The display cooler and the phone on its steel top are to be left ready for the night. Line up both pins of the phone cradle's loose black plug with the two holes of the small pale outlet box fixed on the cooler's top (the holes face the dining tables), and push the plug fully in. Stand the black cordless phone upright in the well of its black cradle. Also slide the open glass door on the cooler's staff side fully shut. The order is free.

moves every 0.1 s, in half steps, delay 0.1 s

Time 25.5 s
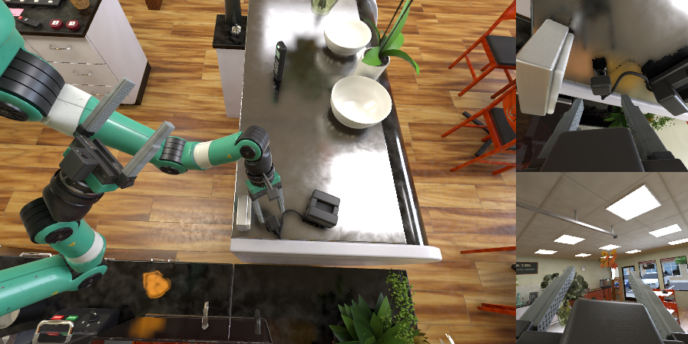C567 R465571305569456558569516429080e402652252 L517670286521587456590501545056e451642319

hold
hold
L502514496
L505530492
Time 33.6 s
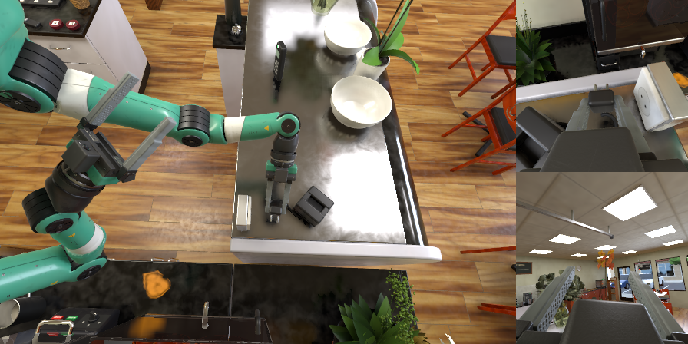C567 R466571309572456553565516425080e400652259 L519669288490567426401501514035e466626333

B489537458
B487542452
B486548446
B485552441
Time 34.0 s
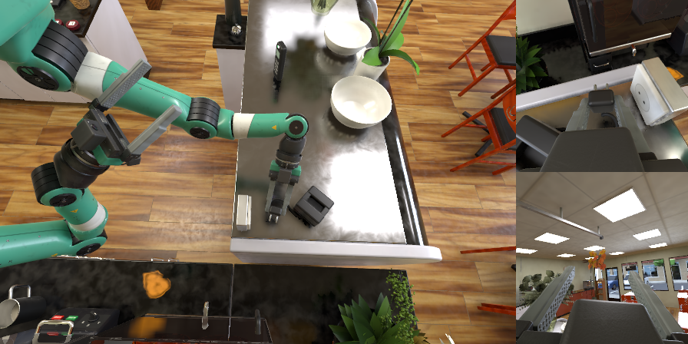C567 R469571315579456543554516417080e398652275 L519669288480567428404500527035e473626340

B484557436
B483560432
B483564428
B482567424
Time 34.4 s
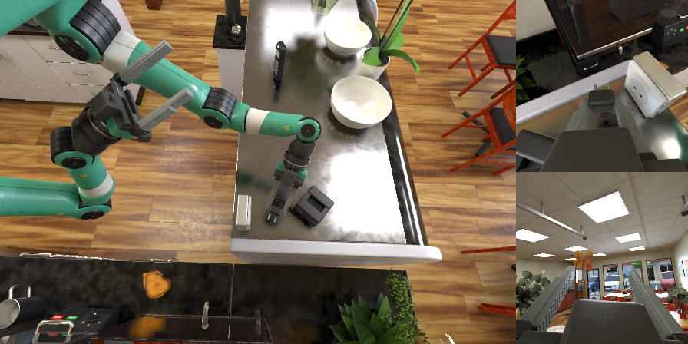C567 R475571324586456528538516409080e397652298 L519669288467567433410500545035e483626348

B482570421
B481573418
B481575416
B480576415
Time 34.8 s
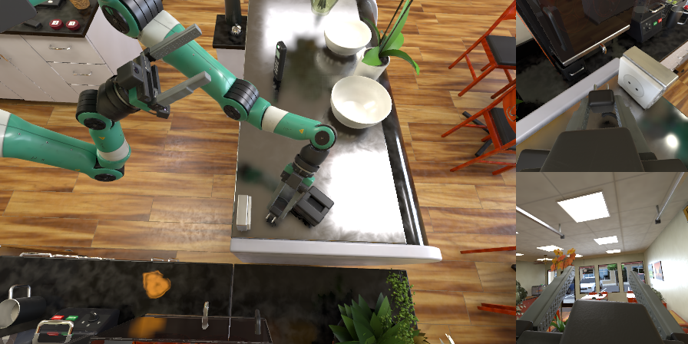C567 R485571333590456508516516403080e403652325 L519669288453567443423500564035e498626354

B480576414
B480577414
B480577413
B481576414
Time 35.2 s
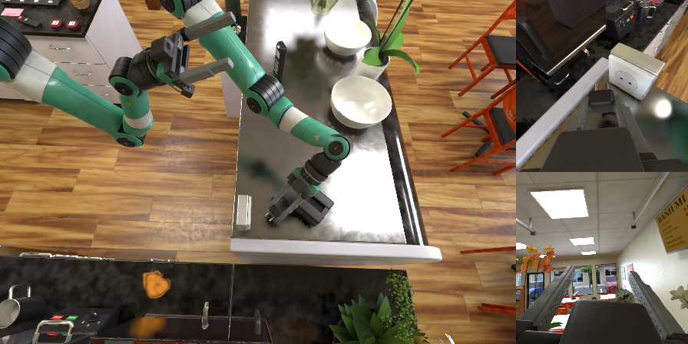C567 R497571340589456486492516402080e415652352 L519669288440567456441500580035e515626357

B481575415
B481573418
B481571420
B482568423
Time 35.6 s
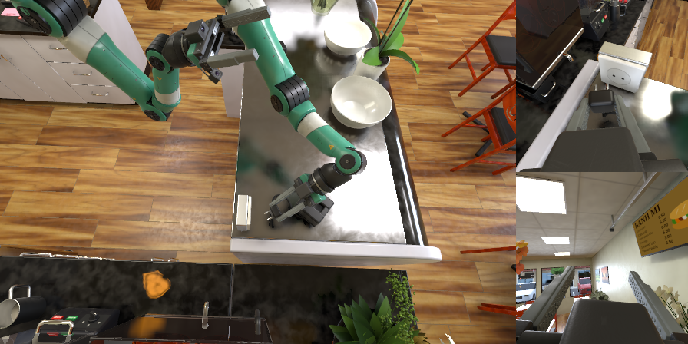C567 R509571343583456465469516406080e433652374 L519669288432567471461500592035e531626356

B482566426
B483562429
B484559433
B485554438
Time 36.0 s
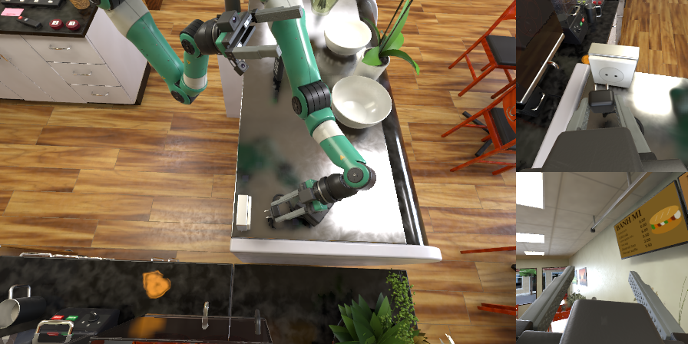C567 R521571344574456449451516414080e452652390 L519669287427567485480500598035e544626352

B485550444
B487544450
B488539455
B490534461
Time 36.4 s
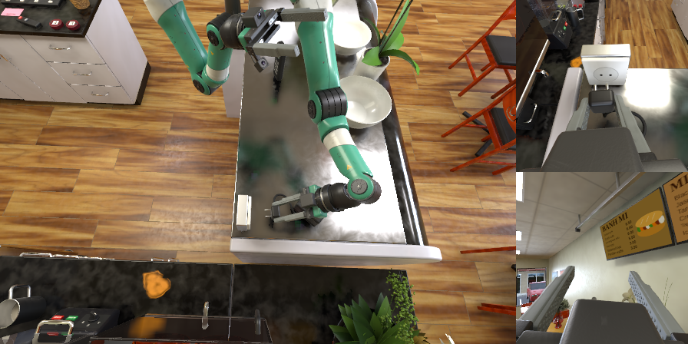C567 R529571343566456439439516422080e468652398 L519669287426567496495500600035e553626348

B491529467
B493523474
B494516481
B496510488
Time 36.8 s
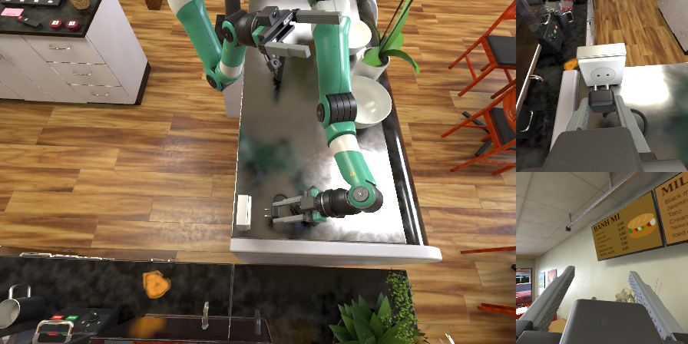C567 R533571342561456434433516428080e477652402 L519669287426567502503500600035e558626345

hold
hold
hold
hold
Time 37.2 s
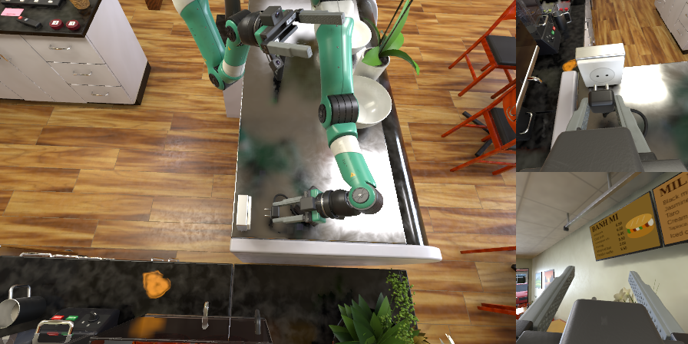C567 R534571342561456433432516428080e478652402 L519669287426567502503500600035e558626345

hold
L492506501
L482514502
L471524505
L467530505500500502500
L469532505500498502500
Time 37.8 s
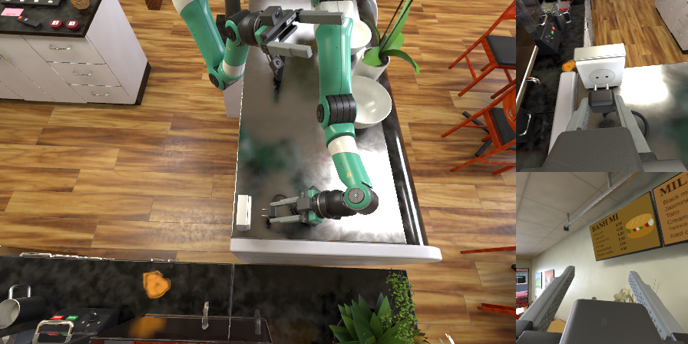C567 R534571342561456433432516428080e478652403 L515672288426567503504500600035e556628345

L474528503
L482520502
L488514503
hold
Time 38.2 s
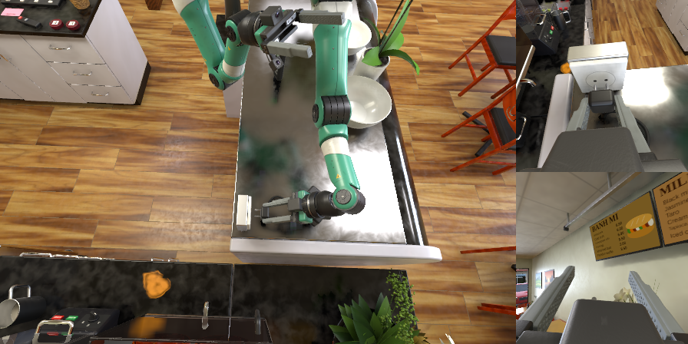C567 R534571342561456433432516428080e478652403 L511676288425566502503500600035e555629346

hold
hold
L494502501
L488504501
L484504500
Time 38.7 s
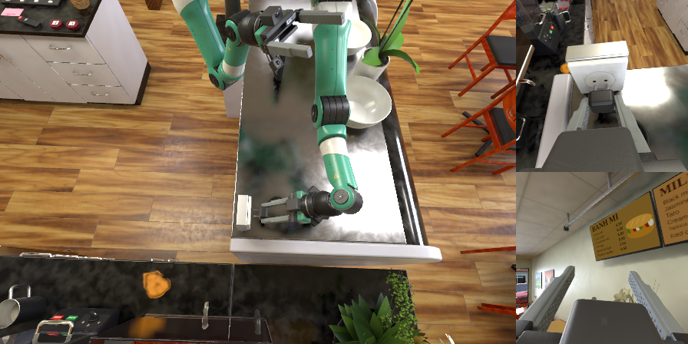C567 R534571342561456433432516428080e478652403 L510677289425566502503500600035e554630347

L484502500
L482502502
L480502502
L476502502502500504500
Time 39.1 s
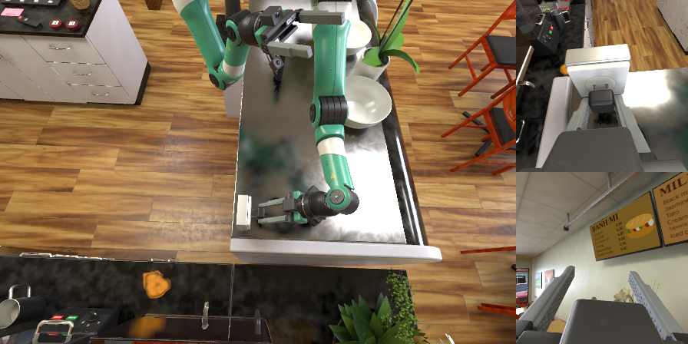C567 R534571342561456433432516428080e478652403 L508677288425567501502501600035e553630347

L476502504
L472502503501498506500
L472502503499496506500
L476502504499496506500
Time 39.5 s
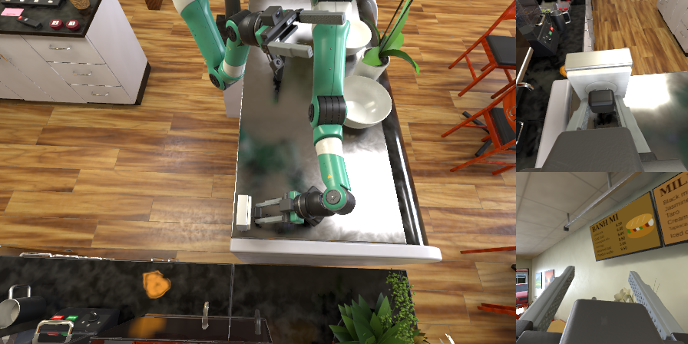C567 R534571342560456433432516428080e478652403 L506677288425566501502500600035e552630347

hold
L476502502499504506500
L478502502499510506500
hold
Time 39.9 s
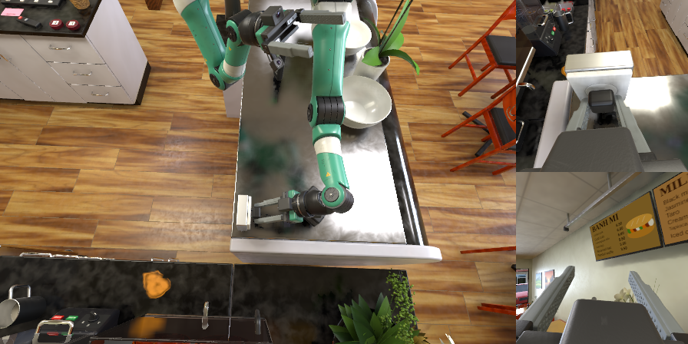C567 R534571342560456433432516428080e478652403 L505677288424566501501500600035e552629346

L476502504
L476502504499500506500
L476502504499498506500
hold
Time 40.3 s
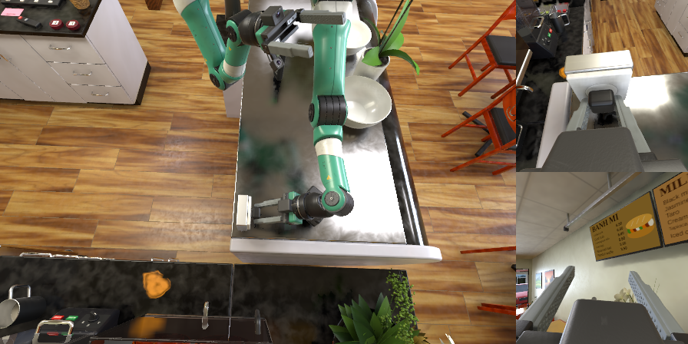C567 R534571342560456433432516428080e478652403 L505677288424565503504500600035e552629346

L476502504500498504500
hold
hold
hold
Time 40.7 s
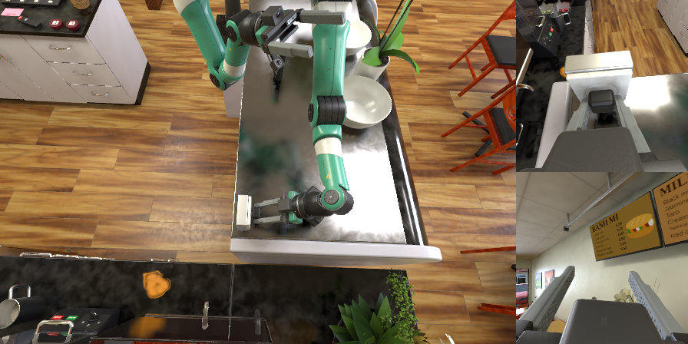C567 R534571342560456433432516428080e478652403 L505677288425566502502500600035e551630346

L486500503500500502500
L492500501500500500500
L488500503500498502500
L482500502499496506500
L479500504
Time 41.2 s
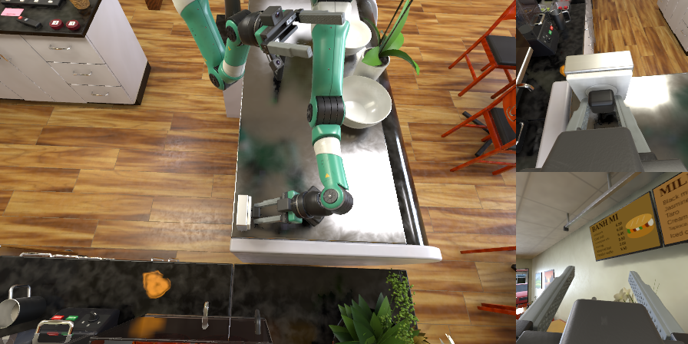C567 R534571342560456433432516428080e478652402 L505677288426567501502500600035e551631347

L480500502
L480500502500504504500
L480500500500510504500
hold
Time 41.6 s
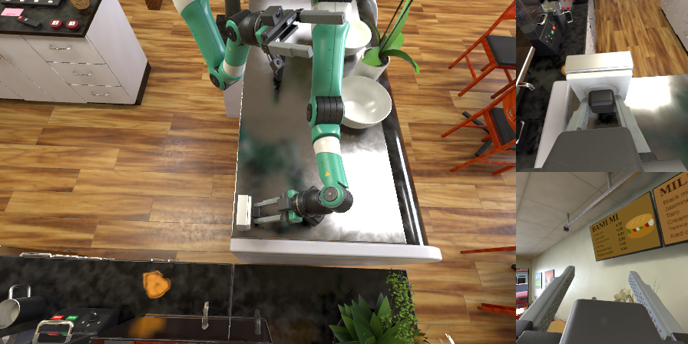C567 R534571342560456433432516428080e478652402 L505677288425567501501500600035e551630347

hold
L481500504499500506500
L479500504499496506500
hold
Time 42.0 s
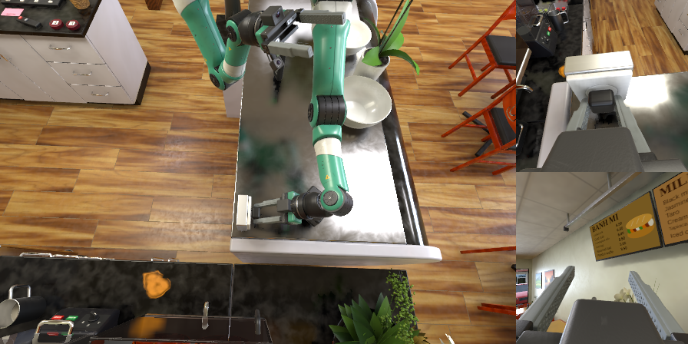C567 R534571342560456433432516428080e478652402 L505677288425567503504500600035e551629346

hold
hold
hold
L488500503500502504500
L492500501500500504500
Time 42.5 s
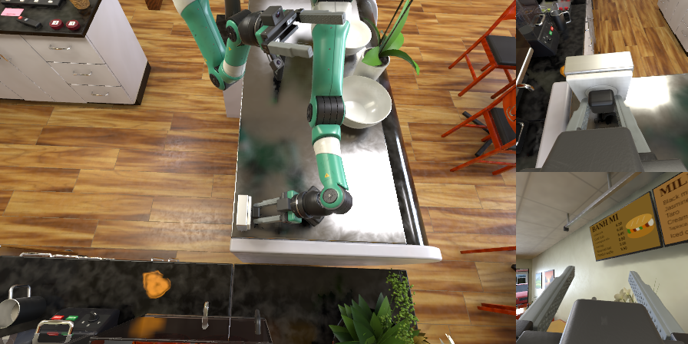C567 R534571342560456433432516428080e478652402 L505677288425567501502500600035e551630347

L488500503499498506500
L482500502499494508500
L479500504
L480500502
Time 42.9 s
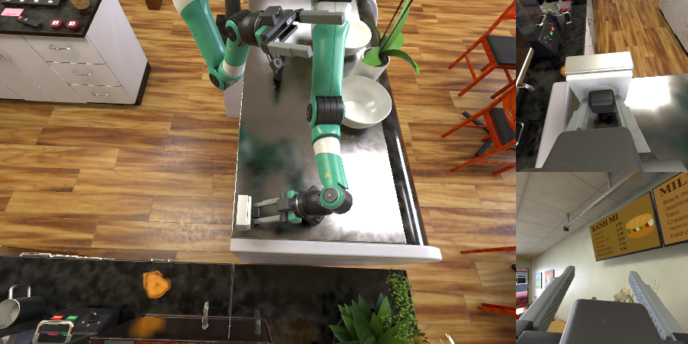C567 R534571342560456433432516428080e478652402 L505677289425566500500501600035e551632348

L482500500499506506500
L482500500499512506500
L482500500499512506500
L482500502
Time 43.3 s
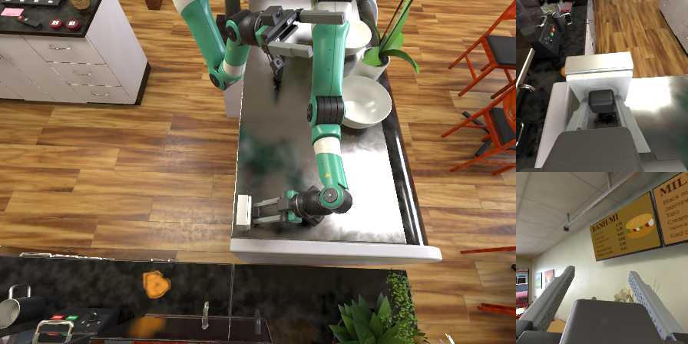C567 R534571342560456433432516428080e478652403 L505677288424566502504500600035e551628345

L482500502499500506500
L481500504500496504500
L479500504500496502500
L482500502500496500500
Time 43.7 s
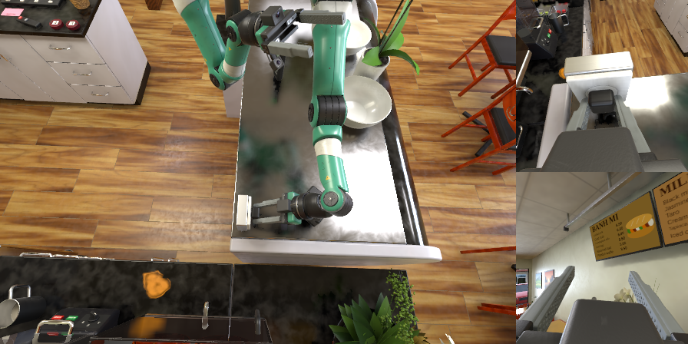C567 R534571342560456433432516428080e478652403 L505677288425566502503500600035e551629346

L482500502
hold
hold
hold
